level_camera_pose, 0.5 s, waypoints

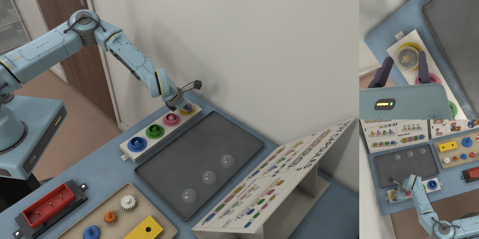R 30 693 738, 54 81 24, 41 0 -91, 58. Base. Camera 742, -1 71 70, 100 1 0
R507673434554581524541500409058 B500500500

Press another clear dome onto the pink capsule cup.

R508672434554581524541500409058
